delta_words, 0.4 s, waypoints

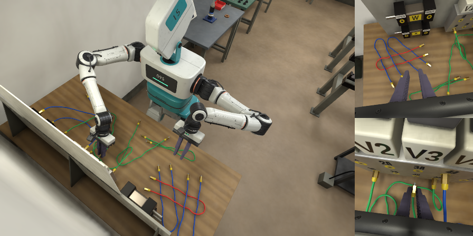R -322 1026 447, -19 95 -26, -82 0 57, 15. L 88 855 384, -20 93 -30, -83 0 56, 26. Base. Camera 1095, 8 82 57, 100 -9 0

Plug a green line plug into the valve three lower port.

R left 15 up 1 near 23 tipaway 0 close 15 B500500500
